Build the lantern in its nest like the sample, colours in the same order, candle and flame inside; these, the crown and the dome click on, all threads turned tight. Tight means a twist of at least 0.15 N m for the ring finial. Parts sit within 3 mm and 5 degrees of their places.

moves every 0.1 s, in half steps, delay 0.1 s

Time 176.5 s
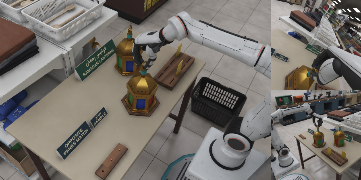C548 R522697457500600499429500570018t522547677i533586678m509587678r486557594l470556584e637643384

R501500502500536500500
R499500503502536499500
R499498503502536499500
R498498501500536500500
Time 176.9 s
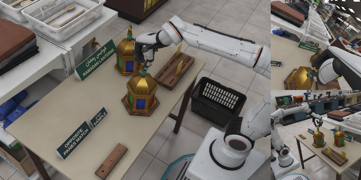C548 R522697458499600500451499587018t522547677i533586678m509587678r486557594l470556584e636643385

R501500502499536498500
R501500502499536498500
R501500502499536498500
R501500502499536498500
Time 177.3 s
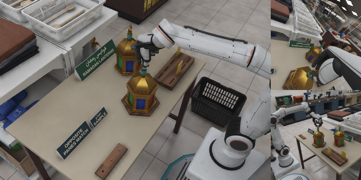C548 R522697458498600501480499598018t522547677i533586678m509587678r486557594l470556584e630642389

R501502502499536498500
R501502502499536498500t500501500m500498499
R501502502499536498500
R503502501497538499500
